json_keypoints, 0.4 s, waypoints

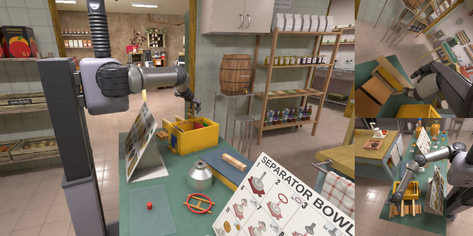R 579 193 131, 3 0 -100, 99 12 3, 16, tips 13 19 104, 13 60 105, 5 37 62, -8 34 55. Base. Camera 3 -819 517, 38 86 -34, 91 -41 -1
{"arm": {"points": [574.8, 193.2, 250.7, 560.7, 190.8, 130.2, 596.6, 195.3, 131.4], "thumb": [13.1, 19.5, 104.2], "index": [13.1, 60.0, 105.4], "middle": [4.8, 36.5, 62.0], "ring": [-8.2, 33.7, 55.2]}, "base": [0.0, 0.0, 0.000]}

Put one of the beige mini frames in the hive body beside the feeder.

{"arm": {"points": [578.8, 221.3, 243.8, 564.6, 218.8, 123.3, 600.6, 223.6, 124.5], "thumb": [13.2, 19.4, 104.2], "index": [13.0, 59.9, 104.7], "middle": [4.7, 36.7, 62.2], "ring": [-8.2, 33.7, 55.3]}}
